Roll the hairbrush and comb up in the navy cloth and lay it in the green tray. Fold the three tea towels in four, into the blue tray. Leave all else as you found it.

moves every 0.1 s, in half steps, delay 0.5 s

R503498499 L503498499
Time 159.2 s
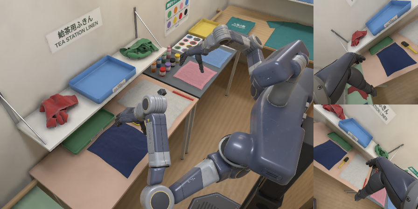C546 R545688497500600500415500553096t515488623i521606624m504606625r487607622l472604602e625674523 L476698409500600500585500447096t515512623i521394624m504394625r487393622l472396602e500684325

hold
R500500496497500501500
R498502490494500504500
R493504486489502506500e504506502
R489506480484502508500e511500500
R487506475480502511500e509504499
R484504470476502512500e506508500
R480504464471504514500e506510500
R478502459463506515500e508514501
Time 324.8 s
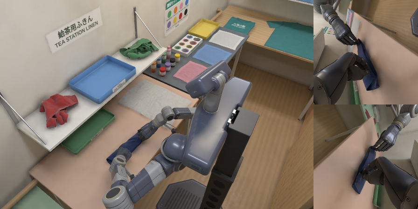C546 R481808475457584533440500420000t516547624i521560626m505556626r487550622l473552609e582791509 L450808435456584531442500419000t515451623i521437626m503439626r488445622l473443609e466719337

R506508500 L503506497498500499500
R504504502
hold
hold
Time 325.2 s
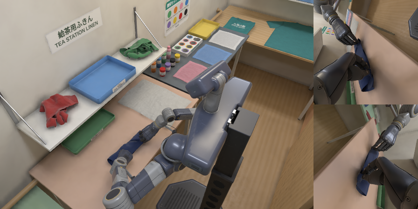C546 R482811474459586531440500420000t516547624i521560626m504556626r487550622l473552609e584791509 L451811434458586530442500419000t515452624i521437626m503439626r488445622l473443609e465721337

hold
R502498501500502500500 L503500499501496498500
R502498501498504499500 L503500499502490496500
R504498500494506498500 L503498499502484494500
R504500500495508496500 L502496501503480493500
R502500501495508496500 L504498502506478492500
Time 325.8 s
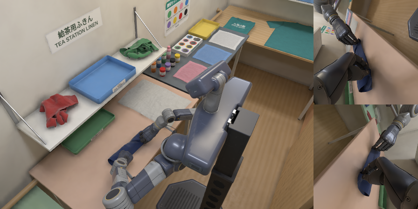C546 R483812474460586530440500420000t516547624i521560626m505556626r487550622l473552609e584791509 L451812434459586529442500419000t515452624i521437626m503439626r488445622l473443609e465721338

R502498501493510497500 L504500500506478492500
R504498500493510497500 L504498500504478491500
R504498500494508498500 L504498500503478493500
R502500501494508498500 L504498500505478493500
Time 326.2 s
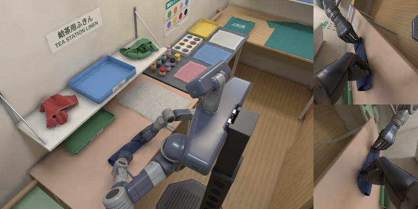C546 R483812474463588529436499423000t516547624i521560626m505556626r487550622l473552609e584792507 L452812434460588526451504413000t515452623i521437626m503439626r488445622l473443609e465720338

R502500501493510495500 L504498502506478492500
R504498500493510495500 L504500500506476492500
R504498500494510498500 L504500500504476491500
R504500502494510498500 L504498500504478491500
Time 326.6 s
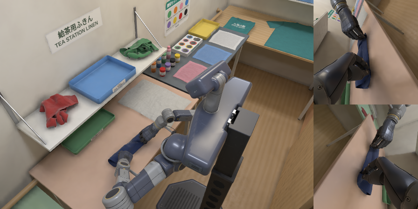C546 R483812473467590527431496427000t516547624i521560626m505556626r487550622l473552609e584793505 L453812434462589523466510407000t515451623i521438626m503439626r488445622l473443609e465720338

R502500501493510497500 L504498500506480492500
R502498501493508497500 L504498500506478492500e498504506
R504498500494508498500 L504498500503478493500
R504498500495508496500 L504498502503478493500
